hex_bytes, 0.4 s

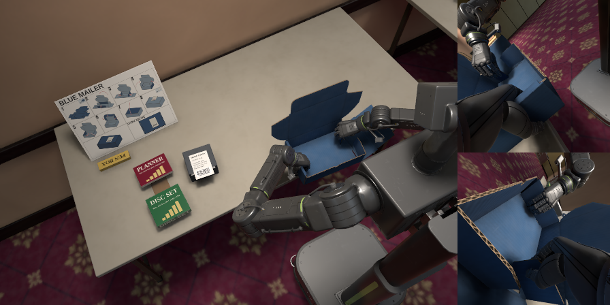R 357 1306 801, -8 94 33, -98 -1 -19, 0, tips 13 35 103, 17 45 106, 5 43 104, -10 41 101, -23 40 92. L 172 1331 658, -8 100 -4, -92 -9 -39, 20, tips 13 -27 105, 18 -60 106, 4 -59 105, -11 -61 102, -23 -69 92. Base. Camera 2112, -8 87 49, 100 9 0

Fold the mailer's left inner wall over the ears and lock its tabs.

800800800800800800FFF8008008008008008008008008008008008008008008007F7803806800800800FFF8276707287F88EC7B18008907D77FF8378008018A1804800800800
